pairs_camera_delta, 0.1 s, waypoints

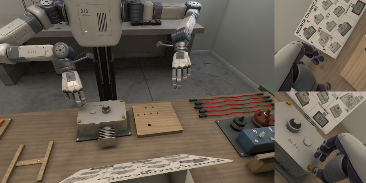R -262 40 673, -1 80 60, 41 55 -73, 19, tips 15 30 125, 24 64 125, 6 64 125, -10 40 66, -21 40 60. L 185 -39 666, 12 92 37, 28 -39 88, 50, tips 15 -15 124, 24 -79 126, 6 -79 125, -10 -40 66, -21 -39 60. Base. Camera 604, 3 -77 -63

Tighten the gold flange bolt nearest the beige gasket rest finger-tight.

R: position x=+2 y=+5 z=-11 rotation rx=+0.4 ry=-11.2 rz=-9.1 grip=-1 thumb thumb_x=+0 thumb_y=+1 thumb_z=+0 index index_x=+0 index_y=+0 index_z=+0 middle middle_x=+0 middle_y=+0 middle_z=+0 ring ring_x=+0 ring_y=+1 ring_z=+0 little little_x=+0 little_y=+0 little_z=+0 | L: position x=+0 y=+0 z=+0 rotation rx=+0.0 ry=+0.0 rz=-0.3 grip=+1 thumb thumb_x=+0 thumb_y=+0 thumb_z=+0 index index_x=+0 index_y=+0 index_z=+0 middle middle_x=+0 middle_y=-1 middle_z=+0 ring ring_x=+0 ring_y=+0 ring_z=-1 little little_x=+0 little_y=+0 little_z=+0 | base forward=+0 left=+0 turn_left=+0.0
